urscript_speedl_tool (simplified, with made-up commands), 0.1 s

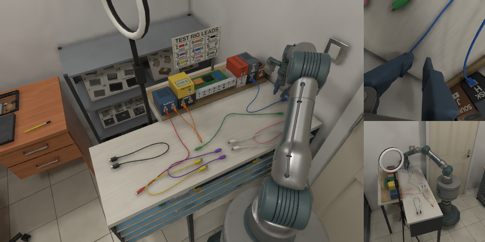R 466 822 953, -1 99 12, -76 -9 64, 25. Base. Camera 873, -4 73 68, 100 6 0

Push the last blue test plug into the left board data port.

speedl(in_tool([-0.018, -0.085, 0.029, -0.29, -0.23, 0.79]), a=5)
rq_move(193)
set_base([0.000, 0.000, 0.00])
